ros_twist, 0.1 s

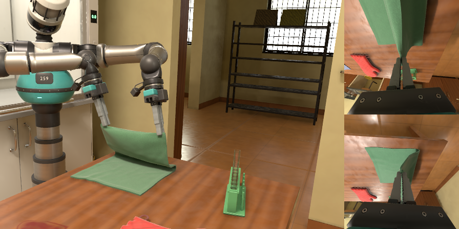R 355 219 990, 22 27 -94, -69 73 5, 3. L 494 383 989, 36 9 -93, -68 71 -20, 4. Camera 1466 117 1274, -93 29 -22, 29 96 4

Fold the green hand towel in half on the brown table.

right_twist: {linear: {x: 0.154, y: -0.136, z: -0.109}, angular: {x: -0.13, y: 0.13, z: -0.11}}
right_gripper: {position: 0.002}
left_twist: {linear: {x: 0.142, y: -0.136, z: -0.109}, angular: {x: -0.03, y: -0.10, z: 0.01}}
left_gripper: {position: 0.001}
